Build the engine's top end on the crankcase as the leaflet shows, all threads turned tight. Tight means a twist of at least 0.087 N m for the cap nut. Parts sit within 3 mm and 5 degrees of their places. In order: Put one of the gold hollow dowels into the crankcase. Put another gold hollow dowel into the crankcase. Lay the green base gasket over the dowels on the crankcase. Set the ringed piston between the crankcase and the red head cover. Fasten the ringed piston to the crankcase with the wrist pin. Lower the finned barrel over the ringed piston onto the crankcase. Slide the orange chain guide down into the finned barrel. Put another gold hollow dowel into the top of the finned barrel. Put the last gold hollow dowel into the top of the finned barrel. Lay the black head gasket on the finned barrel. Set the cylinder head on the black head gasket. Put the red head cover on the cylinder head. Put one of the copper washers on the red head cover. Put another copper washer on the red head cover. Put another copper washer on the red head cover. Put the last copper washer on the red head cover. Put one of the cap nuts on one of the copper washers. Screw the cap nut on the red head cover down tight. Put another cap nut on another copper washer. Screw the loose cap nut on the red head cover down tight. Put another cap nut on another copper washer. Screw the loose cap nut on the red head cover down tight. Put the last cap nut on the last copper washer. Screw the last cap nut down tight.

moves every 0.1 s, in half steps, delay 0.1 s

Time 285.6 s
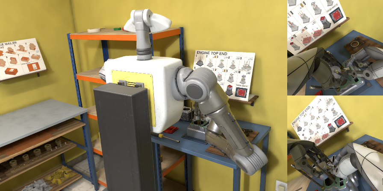C519 R580673631450533580585500553001t517538634i517562635m507548568r488547561e595661492 L573667640499599488433490427043t513482634i525426636m506420635r489426631e471633647

Rt497510497 Lt497473494
Rt497510497 Lt497473494
Rt497510497 Lt497473494
Rt497510497 Lt496473494
Rt497510497 Lt496473494
Rt497510497 Lt496473494
Rt497510497 Lt496473494
R496498499t497510497 Lt496473494
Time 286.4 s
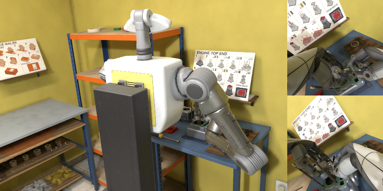C519 R579673631450534580585501553001t516538634i517562635m507548568r488547561e596661492 L573667640499599488433490427043t513482634i525426636m506420635r489426631e471633647

Rt497510497 Lt496473494
Rt497510497 Lt496473494
Rt497510497 Lt496473494
Rt497510497 Lt496473494
R498498499500498500500t497510497 Lt496473494
R500498500t497510497 Lt496473494
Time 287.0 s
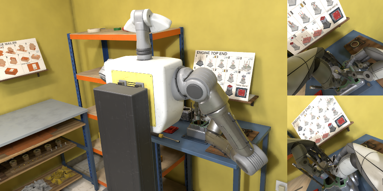C519 R579673631450533580585501553001t516538634i517562635m507548568r488547561e596661492 L573667640499599488433490427043t513482634i525426636m506420635r489426631e471633647

R500498500500496500500t497510497 Lt496473494
Rt497511497 Lt496473494
R500498500501496498500t497511497 Lt496473494
R499498502501496498500t497511497 Lt496473494
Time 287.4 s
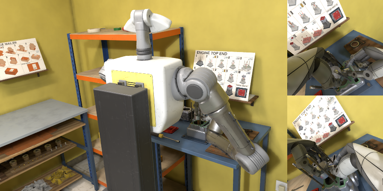C519 R579673631448534578583501555001t516538634i517562635m507548568r488547561e597660492 L573667640499599488433490427043t513482634i525426636m506420635r489426631e471633647

R499498502500496500500t497510496 Lt496473494
R498498499500496500500t497510496 Lt495473494
R498498499500496500500t497510496 Lt495473494
R500498500500496500500t497510497 Lt495473494
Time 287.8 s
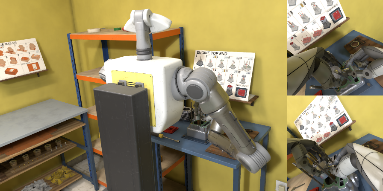C519 R579673632446534577582500558001t517538634i517562635m507548568r488547561e599659492 L573667640499599488433490427043t513482634i525426636m506420635r489426631e471633647

R500498500500496500500t497510497 Lt495473494
R499498502500496500500t497510497 Lt495473494
R497498501500496500500t497511497 Lt495473494
R498500499500496500500t497511497 Lt495473494
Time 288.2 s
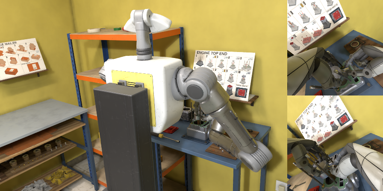C519 R579673632443534575580500560001t517538634i517562635m507548568r488547561e601658493 L573667640499599488433490427043t513482634i525426636m506420635r489426631e471633647

R500498500500496500500t497510497 Lt495473494
R499498502500496500500t497510497 Lt495473494
R499498502500496500500t497510497 Lt495473494
Rt497510497 Lt495473494
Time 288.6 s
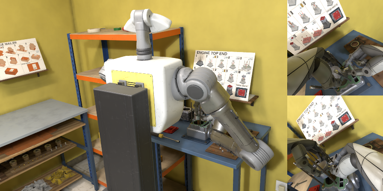C519 R580673632441534573578500563001t517538634i517562635m507548568r488547561e602656494 L573667640499599488433490427043t513482634i525426636m506420635r489426631e471633647

R498498499500496500500t497510497 Lt495473494
Rt497511497 Lt495473494
R500498500500496500500t497510497 Lt495473494
R499498502t497510497 Lt495473494
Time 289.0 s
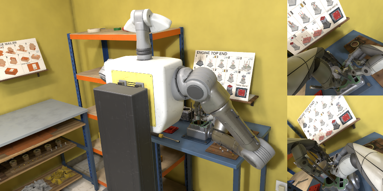C519 R580673633439533572576501565001t517538634i517562635m507548568r488547561e604655494 L573667640499599488433490427043t513482634i525426636m506420635r489426631e471633647

R499498502500496500500t497511497 Lt495473494
Rt497511497 Lt494473494
R500498500500496500500t497511496 Lt494473494
R499498502501496498500t497511496 Lt494473494
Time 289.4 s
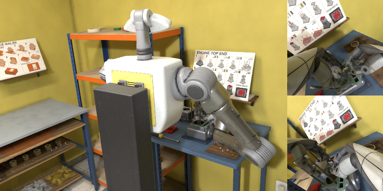C519 R580673633437533570575501567001t516538635i517562635m507548568r488547561e605654495 L573667640499599488433490427043t513482634i525426636m506420635r489426631e471633647

R499500502501496498500t497511496 Lt494473494
R498500499500496500500t497510497 Lt494473494
R498498499t497510497 Lt494473494
R500498500500496500500t497510497 Lt494473494
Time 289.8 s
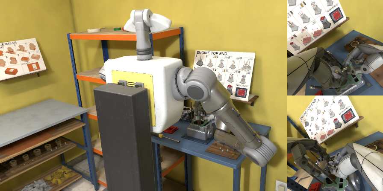C519 R580673633435534568572500569001t517538634i517562635m507548568r488547561e606654495 L573667640499599488433490427043t513482634i525426636m506420635r489426631e471633647

R499498502t497511497 Lt494473494
R499498502500496500500t497511497 Lt494473494i499514496
Rt497511497 Lt494473494
Rt497511496 Lt494473494
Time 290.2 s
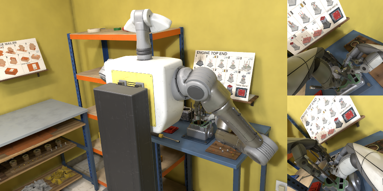C519 R580673634433533567571500571001t516538634i517562635m507548568r488547561e607653496 L573667640499599488433490427043t513482634i525426636m506420635r489426631e471633647

Rt497511496 Lt494473493i498513496
Rt497511496 Lt494473493
Rt497510497 Lt494473493r501504499
R496498501t497510497 Lt494473493
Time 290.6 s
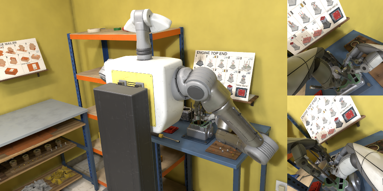C519 R580673634433533566570500571001t517538634i517562635m507548568r488547561e608652496 L573667640499599488433490426043t513482634i525427635m506420635r489426631e471633647

R493498502t497510497 Lt494473494
R492498504t497511497 Lt494473494
R492498504t497511497 Lt494473494
R492498504t497511497 Lt494473494
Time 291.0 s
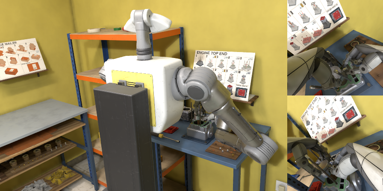C519 R579673635433533566570500571001t516538634i517562635m507548568r488547561e607653497 L573667640499599488433490426043t513482634i525427635m506420635r489426631e471633647

R492496504t497511497 Lt494473494
R495498503t497511496 Lt494473494
R496498501t497511496 Lt493473494
Rt497511497 Lt493473494
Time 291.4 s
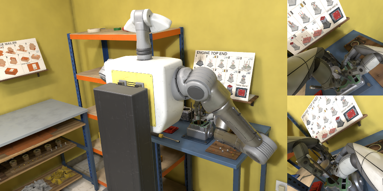C519 R578673635433534566571500571001t516538635i517562635m507548568r488547561e607653498 L573667640499599488433490426043t513482634i525427635m506420635r489426631e471633647

Rt497510497 Lt493473494
Rt497510497 Lt493473494
Rt498505499i501496499 Lt493473494
Rt500500499i500501500 Lt493473494
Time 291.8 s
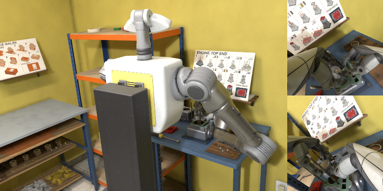C519 R578673635433533566571500571001t516538635i517562635m507548568r488547561e607653498 L573667640499599488433490426043t513482634i525427635m506420635r489426631e471633647

Lt493473494
Rt500499500 Lt493473494
Rt500499500i500501500 Lt493473494
Rt500498500i500502500 Lt493473494
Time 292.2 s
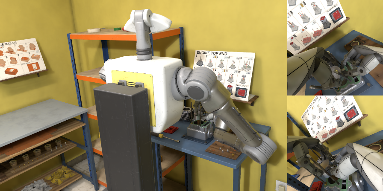C519 R578673635433533566571500571004t516536634i517563636m507548568r488547561e607653498 L573667640499599488433490427043t513482634i525427635m506420635r489426631e471633647

Rt499495500i499505500m500500501r500499501 Lt493473494m500509497
Rt499496500i499505500m500498504r500498505 Lt493473494
Rm500499508r500499506 Lt493473494
Rm500499505r501499506 Lt493473494
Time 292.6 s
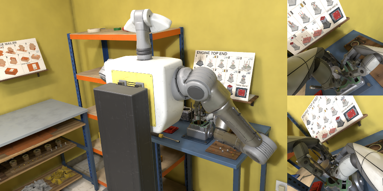C519 R578673635433533566571500571009t515532634i517568636m507547570r489545563e607653498 L573667640499599488433490427043t513482634i525427635m506420635r489426631e471633647

R504498493m500500503r501499505 Lt493473494
R515498486m500500502r501498504 Lt493473494
R519498481500504500500r500499503 Lt493473494
R515500480499512497500m500500502 Lt493473494
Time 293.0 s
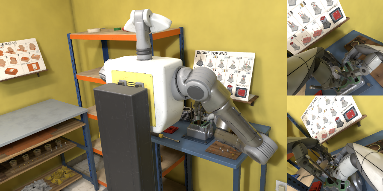C519 R580673634433534567571500571010t515532634i516569636m507547575r490544570e608653495 L573667640499599488433490427043t513482634i525427635m506420635r489426631e471633647

R511500480497518497500m499500502e489508482 Lt493473494
R510500482497522497500m499500502r500500501e486510485 Lt493473494
R507500485497520497500m500500502e483514488 Lt493473494
R504500489499514497500m500500503e484512493 Lt493473494
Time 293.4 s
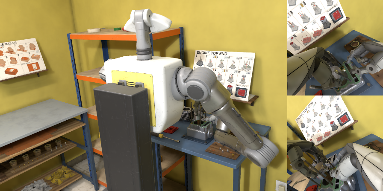C519 R584673630444537574580500560010t515532634i516569636m507546578r489543571e605655491 L573667640499599488433490427043t513482634i525427635m506420635r489426631e471633647

R502500492500508500500e490506497 Lt493473494
Rm500501502e496502501 Lt493473494
Lt493473494
Lt493473494
